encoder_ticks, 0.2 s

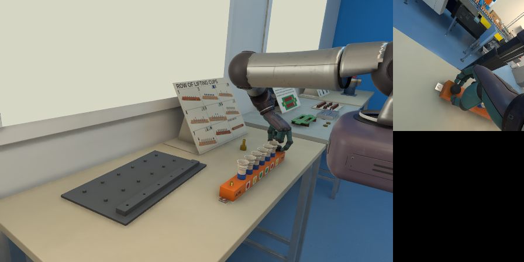R joints 9 97 -76 65 57 90 116, 382 -383 57, 1 0 -100, -99 11 -1, 33, tips 15 23 124, 24 70 125, 6 71 125, -10 41 61, -22 39 56. Torso joints 843. Base. Camera 96 671 418, 51 -81 -29, -84 -55 6
2152,3147,1181,2785,2693,3075,3370,33,15,23,124,24,70,125,6,71,125,-10,41,61,-22,39,56,843,0,0,2048

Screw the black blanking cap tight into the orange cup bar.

2020,3149,1183,2956,2685,2831,3039,33,15,23,124,24,70,125,6,71,126,-10,41,63,-21,40,58,843,0,0,2048
